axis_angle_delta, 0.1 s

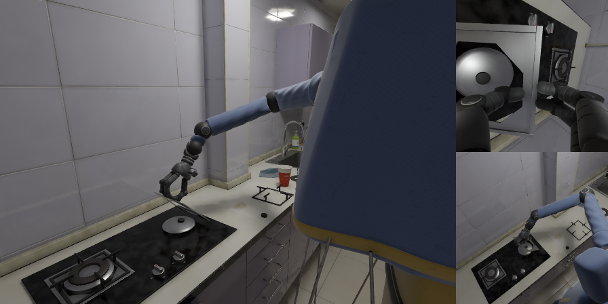R 770 -144 163, 13 62 -78, 16 76 63, 18, tips 0 -24 161, 15 17 160, -15 17 160. Base. Camera 72 656 637, 43 -87 -25, -90 -44 -1

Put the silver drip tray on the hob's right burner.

position: 0.2 1.6 -3.7; rotation: -0.99 0.17 0.00 8.6; gripper: 0.4; thumb: 0.0 2.1 -1.6; index: 0.0 -1.0 -0.4; middle: 0.0 -1.0 -0.4
base: 0.0 0.0 0.0
